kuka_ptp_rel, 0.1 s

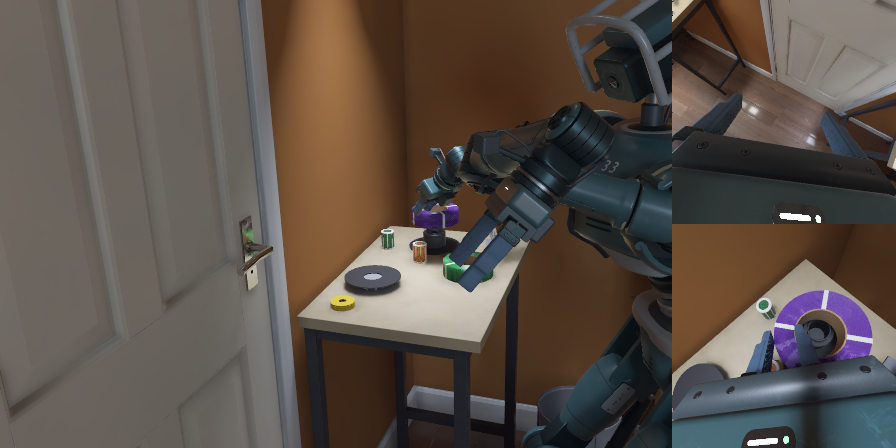R joints 109 99 -119 120 -141 74 84, 392 -557 128, 42 -54 -73, -79 -61 0, 30. L joints 105 -19 66 117 -73 -109 84, 417 440 372, 66 8 -74, -4 -99 -14, 110. Torso joints 365. Base. Camera 530 1272 719, 5 -95 -32, -100 -3 -6

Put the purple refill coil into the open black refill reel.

R: PTP_REL {A1 -0.53, A2 0.36, A3 -0.28, A4 -0.76, A5 -0.60, A6 -1.53, A7 -0.12}
R: GRIP(0.0)
L: PTP_REL {A1 0.02, A2 0.00, A3 -0.02, A4 0.05, A5 -0.03, A6 -0.03, A7 -0.04}
